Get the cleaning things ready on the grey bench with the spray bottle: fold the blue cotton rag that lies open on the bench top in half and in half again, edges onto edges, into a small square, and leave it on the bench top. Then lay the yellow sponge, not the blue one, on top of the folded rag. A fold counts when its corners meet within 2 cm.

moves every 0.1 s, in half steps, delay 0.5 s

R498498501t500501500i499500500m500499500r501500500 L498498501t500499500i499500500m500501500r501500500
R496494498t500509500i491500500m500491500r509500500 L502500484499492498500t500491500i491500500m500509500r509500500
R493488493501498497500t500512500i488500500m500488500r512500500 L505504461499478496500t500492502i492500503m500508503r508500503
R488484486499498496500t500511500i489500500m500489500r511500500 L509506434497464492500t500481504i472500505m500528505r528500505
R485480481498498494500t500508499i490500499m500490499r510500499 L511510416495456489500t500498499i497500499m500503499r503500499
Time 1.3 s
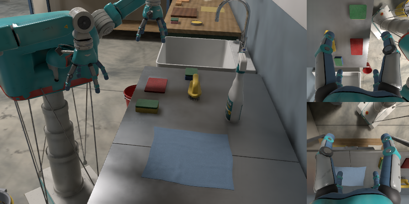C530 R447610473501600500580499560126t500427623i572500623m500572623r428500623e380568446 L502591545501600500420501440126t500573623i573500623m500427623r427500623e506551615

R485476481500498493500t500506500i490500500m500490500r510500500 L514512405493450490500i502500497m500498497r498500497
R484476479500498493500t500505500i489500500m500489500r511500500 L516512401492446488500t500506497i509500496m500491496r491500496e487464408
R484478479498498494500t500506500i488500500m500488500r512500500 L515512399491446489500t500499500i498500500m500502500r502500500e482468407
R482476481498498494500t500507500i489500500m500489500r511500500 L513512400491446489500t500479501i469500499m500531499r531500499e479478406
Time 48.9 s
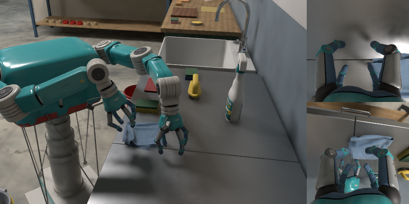C530 R480641457541591499566471570050t500468623i532500623m500532623r468500623e391616446 L521656445511598481414500448080t500546623i546500623m500453623r453500624e493610524

hold
hold
hold
R519516497501494512500
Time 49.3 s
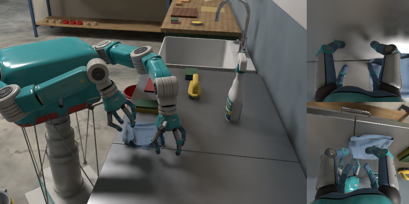C530 R480641457541591499565471570050t500468623i532500623m500532623r468500623e391616446 L519656444511598481413500451080t500546623i546500623m500453623r453500624e494609524

R537534490500490519500
R532548493499490517500
R517550496499494510500
R506544498
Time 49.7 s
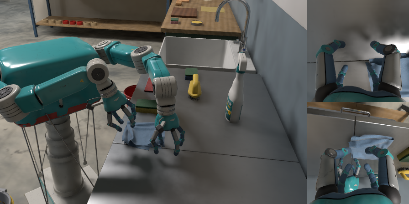C530 R480641457541591499566471570050t500468623i532500623m500532623r468500623e391616446 L518656444511598481412500453080t500546623i546500623m500453623r454500623e494609524

R501532502
R498516501
hold
hold
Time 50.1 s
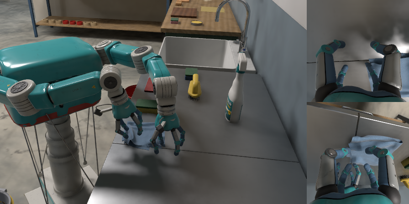C530 R486648456531595502564478573050t500468623i532500623m500532623r468500623e399616455 L518656444510598481412500453080t500546623i546500623m500453623r454500623e494609524

hold
hold
hold
R498496501
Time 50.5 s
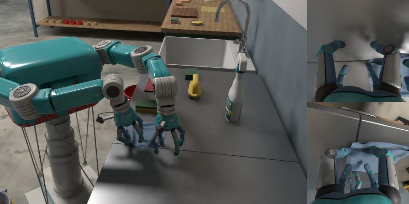C530 R486656456529596502564479574050t500468623i532500623m500532623r468500623e400620456 L518656444511598481412500453080t500546623i546500623m500453623r454500623e494609524

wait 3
R497498502t500505500i495500500m500495500r505500500
hold
R496498501m500495500r505500500
R496498501t500505500i495500500m500495500r505500500
R495498503t500504500i495500500m500495500r505500500
R495498503t500504500i495500500m500495500r505500500
R496498501t500505500i495500500m500495500r505500500
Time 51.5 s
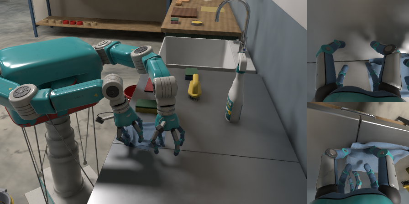C530 R486656456529596502564479574047t500470623i530500623m500530623r469500623e399620455 L518656444510598481412500453080t500546623i546500623m500453623r454500623e494609524

Ri495500500m500495500r505500500
R496498501t500504500i495500500m500495500r505500500
Rt500505500i495500500m500494500r505500500
R496500501i495500500m500494500r505500500
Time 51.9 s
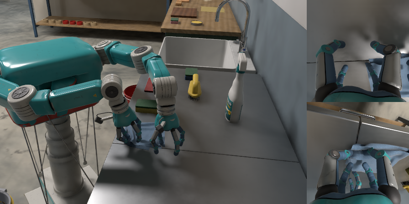C530 R485656456530596502564479574035t500476623i525500623m500524623r475500623e399621454 L518656444510598481412500453080t500546623i546500623m500453623r454500623e494609524

R496500501t500505500i495500500m500494500r505500500
R496498501t500505500i495500500m500494500r505500500
R497498502t500505500i495500500m500494500r506500500
R495498503t500505500i495500500m500494500r506500500
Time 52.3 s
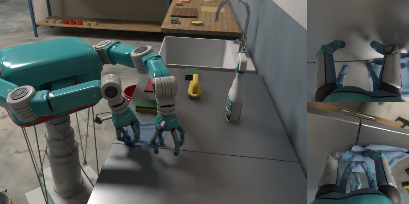C530 R485656456530596502564479574026t500480623i519500623m500519623r480500623e398621453 L518656444510598481412500453080t500546623i546500623m500453623r454500623e494609524

Rt500505500i494500500m500494499r506500500
R496498501t500505500i494500499m500493499r506500499
Rt500505500i494500500m500493500r506500500
R497498502t500506499i494500499m500493501r507500499
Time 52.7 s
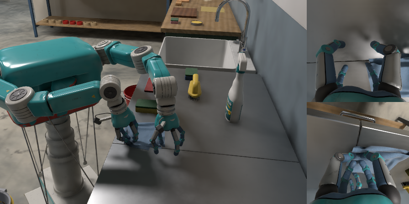C530 R484657455530596502564479574013t500486623i514500623m500513624r486500623e397621453 L518656444510598481412500453080t500546623i546500623m500453623r454500623e494609524

Rt500506499i493500500m500491500r508500500e498490497
Rt500508499i491500501r510500500
R500494500t500503498i491500500r511500499
R498492501t500511494i483500492m500483492r519500492
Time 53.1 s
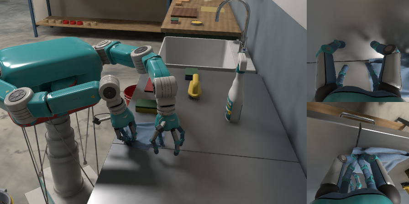C530 R483657456530596502564479574004t500491624i509500624m500508624r490500624e397622452 L518656444510598481412500453080t500546623i546500623m500453623r454500623e494609524

R498488501t500524483i462500473m500462474r541500473
R498484501t500534472i452500450m500449451r553500450
R498484501t500534469i451500444m500447443r554500442
R499484503m500448443
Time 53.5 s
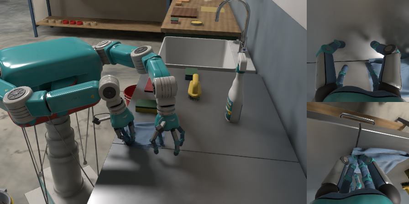C530 R483657456530596502564479574000t500492626i508500628m500506628r491500628e396621451 L518656444511598481412500453080t500546623i546500623m500453623r454500623e494609524

R498486501
R498490501t500531471
hold
hold
